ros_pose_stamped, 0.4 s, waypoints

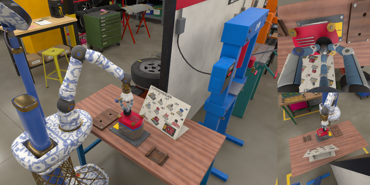R 385 -233 225, 0 0 -100, 62 79 0, 25, tips 0 -20 146, 18 11 147, -17 10 146. Base. Camera -460 -997 1124, 66 51 -55, 62 -79 0
pose: {position: {x: 0.3847, y: -0.2332, z: 0.2249}, orientation: {x: 0.326, y: 0.945, z: 0.000, w: 0.001}}
gripper: {position: 0.0252}
thumb: {thumb_x: 0.0000, thumb_y: -0.0204, thumb_z: 0.1463}
index: {index_x: 0.0182, index_y: 0.0108, index_z: 0.1471}
middle: {middle_x: -0.0173, middle_y: 0.0104, middle_z: 0.1465}
base: {forward: 0.0000, left: 0.0000, turn_left: 0.000}

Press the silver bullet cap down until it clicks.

pose: {position: {x: 0.3844, y: -0.2331, z: 0.2262}, orientation: {x: 0.326, y: 0.946, z: 0.001, w: 0.001}}
gripper: {position: 0.0346}
thumb: {thumb_x: 0.0000, thumb_y: -0.0261, thumb_z: 0.1463}
index: {index_x: 0.0234, index_y: 0.0141, index_z: 0.1461}
middle: {middle_x: -0.0226, middle_y: 0.0130, middle_z: 0.1464}
base: {forward: -0.0001, left: 0.0001, turn_left: 0.000}
